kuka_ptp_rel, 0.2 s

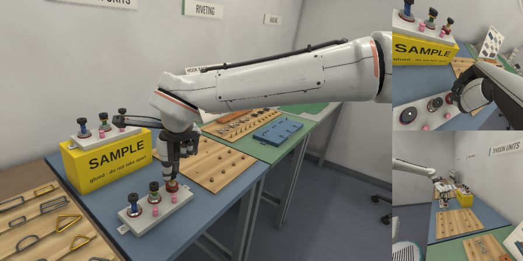R joints -4 8 98 -59 73 61, 637 -73 70, 1 0 -100, 46 -89 0, 10, tips 30 50 175, 33 79 177, 8 85 178, -14 61 79, -31 60 72. Torso joints 334. Camera 369 363 441, 37 -83 -42, -90 -43 5

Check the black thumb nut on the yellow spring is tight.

SET_thumb({thumb_x 2.4, thumb_y -12.3, thumb_z 4.1})
SET_index({index_x 0.9, index_y 6.0, index_z 1.9})
SET_middle({middle_x 0.6, middle_y 9.1, middle_z 3.9})
